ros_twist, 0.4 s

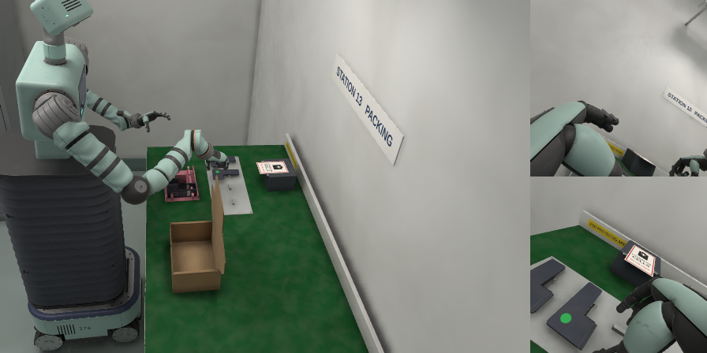R 549 -61 80, 0 29 -96, 100 -3 0, 36, tips 13 6 105, 12 72 105, 6 37 62. L 333 246 97, 41 -91 4, -82 -38 -42, 81, tips 13 10 103, 18 -89 104, 3 -89 105. Base. Camera 336 -1483 1123, 22 77 -59, 97 -20 11

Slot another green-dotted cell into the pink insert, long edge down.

right_twist: {linear: {x: 0.022, y: 0.028, z: -0.070}, angular: {x: 0.09, y: 0.01, z: -0.01}}
right_gripper: {position: 0.036}
right_thumb: {thumb_x: 0.000, thumb_y: 0.000, thumb_z: 0.000}
right_index: {index_x: 0.000, index_y: 0.000, index_z: 0.000}
right_middle: {middle_x: 0.000, middle_y: 0.000, middle_z: 0.000}
left_twist: {linear: {x: 0.000, y: 0.000, z: 0.000}, angular: {x: 0.00, y: 0.00, z: 0.00}}
left_gripper: {position: 0.081}
left_thumb: {thumb_x: 0.000, thumb_y: 0.000, thumb_z: 0.000}
left_index: {index_x: 0.000, index_y: 0.000, index_z: 0.000}
left_middle: {middle_x: 0.000, middle_y: 0.000, middle_z: 0.000}
cmd_vel: {linear: {x: 0.000, y: 0.000}, angular: {z: 0.000}}
